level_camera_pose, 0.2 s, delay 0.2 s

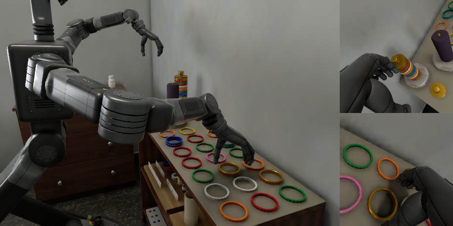R 199 427 725, 0 100 0, 100 0 9, 88, tips 15 -5 125, 21 99 125, 4 98 125, -12 99 121, -27 98 106. L -103 143 1359, 0 100 0, -98 0 18, 67, tips 15 -6 124, 21 -88 125, 4 -88 125, -13 -88 121, -27 -90 108. Base. Camera 475, 0 34 94, 100 1 0
R550607431500600500600500509088t500500500i500500500m500500500r500500500l500500500 L474536590500600500402500518067t500500500i500500500m500500500r500500500l500500500 B500500500

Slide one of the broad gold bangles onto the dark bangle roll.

R550613432500600501600500509063t500512500i500486500m500486500r500486500l500490504
